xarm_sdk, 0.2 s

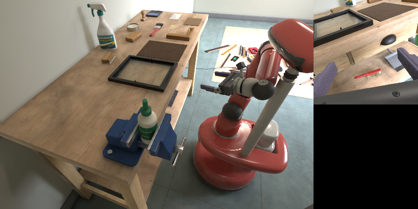R 217 131 912, 88 -38 -27, -39 -92 4, 110. Camera 191 828 1424, 29 -65 -71, -93 -36 -5
arm.set_servo_cartesian([216.9, 131.4, 912.4, 170.7, -74.3, -13.9])
arm.set_gripper_position(850)

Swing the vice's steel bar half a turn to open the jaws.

arm.set_servo_cartesian([216.4, 144.4, 914.2, 172.7, -72.3, -14.0])
arm.set_gripper_position(541)
